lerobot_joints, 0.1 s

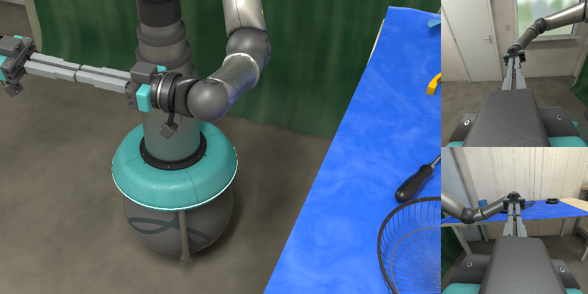R joints 80 42 -110 91 20 45 62, 418 42 207, 0 100 0, 98 0 -18, 6. L joints 24 20 1 87 109 -92 -67, 418 70 209, 1 -100 -1, -100 -1 3, 6. Torso joints 188. Camera 1119 605 823, -68 -28 -68, -36 93 -2
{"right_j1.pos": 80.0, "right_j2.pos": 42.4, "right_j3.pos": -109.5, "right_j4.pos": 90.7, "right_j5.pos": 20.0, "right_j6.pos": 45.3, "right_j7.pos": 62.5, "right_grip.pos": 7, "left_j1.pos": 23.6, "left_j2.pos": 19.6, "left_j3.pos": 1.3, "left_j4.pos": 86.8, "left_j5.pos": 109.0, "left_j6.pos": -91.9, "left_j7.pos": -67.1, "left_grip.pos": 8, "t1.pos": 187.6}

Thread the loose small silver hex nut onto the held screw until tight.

{"right_j1.pos": 84.3, "right_j2.pos": 41.0, "right_j3.pos": -116.0, "right_j4.pos": 90.8, "right_j5.pos": 26.6, "right_j6.pos": 46.7, "right_j7.pos": 87.9, "right_grip.pos": 0, "left_j1.pos": 23.8, "left_j2.pos": 17.2, "left_j3.pos": 3.8, "left_j4.pos": 86.5, "left_j5.pos": 106.6, "left_j6.pos": -94.6, "left_j7.pos": -96.7, "left_grip.pos": 0, "t1.pos": 187.6}
